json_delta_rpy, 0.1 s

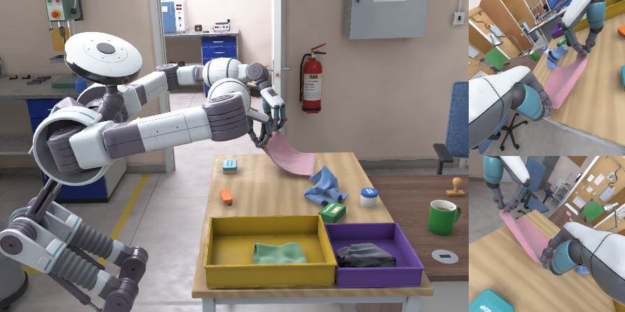R 670 218 135, 7 1 -100, 99 15 7, 0, tips 19 53 152, 32 63 154, 6 61 152. L 745 421 134, 4 -5 -100, -63 77 -7, 0, tips 20 -45 154, 27 -65 155, 6 -64 154. Base. Camera 621 -1490 757, -3 93 -37, 100 2 -3

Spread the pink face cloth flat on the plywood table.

{"right": {"position": {"x": -5.1, "y": -3.4, "z": -0.9}, "rotation": {"roll": -0.2, "pitch": 0.0, "yaw": 1.7}}, "left": {"position": {"x": -9.2, "y": -1.6, "z": -0.3}, "rotation": {"roll": 0.1, "pitch": 0.0, "yaw": 1.2}}}
